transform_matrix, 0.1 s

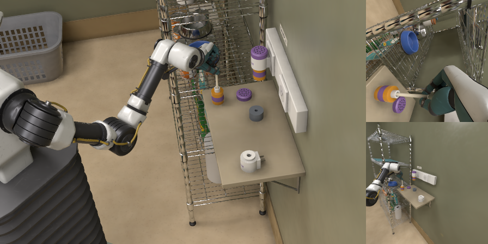R 668 -242 145, 45 -38 -81, 71 70 7, 0, tips 15 35 125, 16 53 126, 6 44 68, -10 41 60, -22 41 55. Base. Camera -526 -1239 1457, 50 50 -70, 63 -77 -9
matrix: -0.536 0.712 0.453 0.668 0.605 0.698 -0.382 -0.242 -0.588 0.069 -0.806 0.145; gripper: 0.000; thumb: 0.015 0.035 0.125; index: 0.016 0.053 0.126; middle: 0.006 0.044 0.068; ring: -0.010 0.041 0.060; little: -0.022 0.041 0.055
base: 0.000 0.000 0.000

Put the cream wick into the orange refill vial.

matrix: -0.536 0.712 0.453 0.667 0.605 0.698 -0.382 -0.242 -0.588 0.070 -0.806 0.139; thumb: 0.016 0.041 0.123; index: 0.018 0.048 0.124; ring: -0.010 0.041 0.059; little: -0.021 0.041 0.055
